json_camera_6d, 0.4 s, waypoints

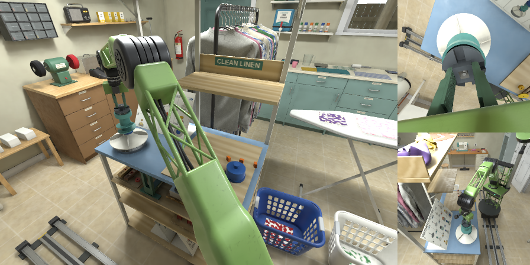R -413 -135 970, 0 83 55, 96 -16 24, 30. Base. Head -17 33. Camera 667, 0 -84 -55
{"arm": {"position": [-0.413, -0.135, 0.970], "rotation": [-0.288, -0.530, 0.798, 0.958, -0.160, 0.239], "gripper": 0.030}, "base": [0.000, 0.000, 0.000], "head": [-0.298, 0.578]}

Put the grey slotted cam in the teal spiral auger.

{"arm": {"position": [-0.413, -0.127, 0.975], "rotation": [-0.296, -0.529, 0.795, 0.955, -0.164, 0.246], "gripper": 0.001}, "base": [0.000, 0.000, 0.000], "head": [-0.299, 0.578]}
